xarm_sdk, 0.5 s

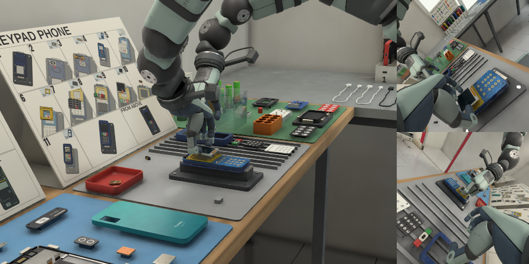R 533 -89 56, -11 0 -99, -1 100 0, 34, tips 13 7 93, 13 72 94, 5 37 62, -8 34 55. L 477 61 47, -13 2 -99, -4 100 2, 20, tips 14 -16 91, 14 -60 92, 5 -37 56, -8 -35 50. Base. Camera 62 909 354, 43 -86 -28, -90 -44 -2
right.set_servo_cartesian([533.3, -89.0, 56.3, 179.9, -6.6, -179.2])
right.set_gripper_position(361)
right.move_thumb(12.8, 7.4, 92.8)
right.move_index(12.6, 71.9, 93.6)
right.move_middle(5.2, 36.6, 62.5)
right.move_ring(-8.3, 33.6, 55.2)
left.set_servo_cartesian([477.1, 61.4, 46.6, 178.8, -7.3, -177.5])
left.set_gripper_position(207)
left.move_thumb(13.5, -16.3, 90.9)
left.move_index(13.8, -60.0, 91.8)
left.move_middle(5.3, -37.1, 56.5)
left.move_ring(-8.2, -35.2, 50.3)
base.move(0.0, 0.0, 0.0)

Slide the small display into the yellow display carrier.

right.set_servo_cartesian([533.2, -89.3, 56.4, 179.9, -6.6, -179.2])
right.set_gripper_position(363)
right.move_thumb(12.6, 7.4, 92.8)
right.move_index(12.6, 71.8, 93.6)
right.move_middle(5.2, 36.8, 62.1)
right.move_ring(-8.3, 33.8, 54.6)
left.set_servo_cartesian([475.6, 62.3, 45.7, 179.0, -7.2, -179.4])
left.set_gripper_position(183)
left.move_thumb(13.2, -16.8, 89.8)
left.move_index(13.9, -57.6, 90.8)
left.move_middle(5.3, -37.1, 56.4)
left.move_ring(-8.2, -35.2, 50.2)
